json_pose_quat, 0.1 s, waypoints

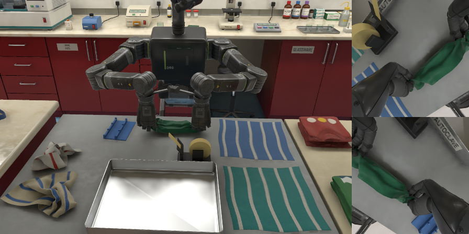R 495 -97 846, -68 -6 -73, 73 7 -68, 0, tips 17 50 119, 26 59 126, 4 56 124, -12 53 122, -28 55 109. L 499 100 846, -68 6 -73, -73 6 68, 0, tips 19 -52 120, 24 -63 128, 4 -44 121, -12 -48 121, -27 -50 109. Base. Camera 1590 65 1520, -86 -5 -51, -5 100 0
{"right": {"position": [0.495, -0.097, 0.846], "rotation": [0.248, -0.626, -0.687, 0.271], "gripper": 0.000, "thumb": [0.017, 0.050, 0.119], "index": [0.026, 0.059, 0.126], "middle": [0.004, 0.056, 0.124], "ring": [-0.012, 0.053, 0.122], "little": [-0.028, 0.055, 0.109]}, "left": {"position": [0.499, 0.100, 0.846], "rotation": [0.248, 0.629, -0.686, -0.271], "gripper": 0.000, "thumb": [0.019, -0.052, 0.120], "index": [0.024, -0.063, 0.128], "middle": [0.004, -0.044, 0.121], "ring": [-0.012, -0.048, 0.121], "little": [-0.027, -0.050, 0.109]}, "base": [0.000, 0.000, 0.000]}

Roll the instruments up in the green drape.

{"right": {"position": [0.509, -0.097, 0.840], "rotation": [0.287, -0.612, -0.670, 0.308], "thumb": [0.020, 0.071, 0.107], "index": [0.020, 0.039, 0.116], "middle": [0.004, 0.049, 0.120]}, "left": {"position": [0.512, 0.101, 0.839], "rotation": [0.283, 0.613, -0.670, -0.309], "thumb": [0.020, -0.074, 0.106], "index": [0.020, -0.034, 0.116], "middle": [0.005, -0.045, 0.120], "ring": [-0.012, -0.049, 0.121]}}
